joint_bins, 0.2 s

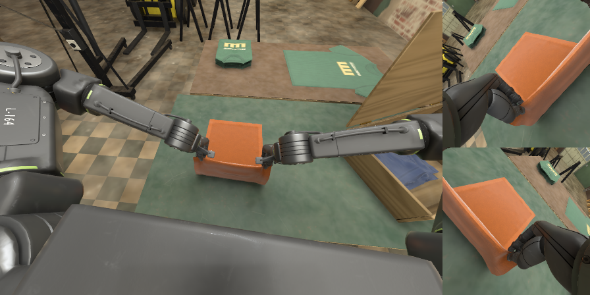R joints 97 44 -122 135 48 -67 93, 377 -117 146, -23 -4 -97, 96 16 -23, 0, tips 13 29 104, 18 41 105, 3 39 105, -10 38 102, -23 39 92. L joints 102 42 -127 135 49 -64 96, 377 116 147, -23 4 -97, -96 17 24, 0, tips 12 -28 103, 18 -38 104, 3 -38 105, -10 -38 102, -23 -68 92. Torso joints 764. Base. Head 8 58. Camera 122 10 639, 52 7 -85, 14 -99 0

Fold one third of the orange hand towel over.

122 125 128 113 124 136 122 0 128 128 128 128 128 128 128 128 128 128 128 128 128 128 128 122 126 128 113 124 137 121 0 128 128 128 128 128 128 128 128 128 128 128 128 128 128 128 128 128 128 128 128 128
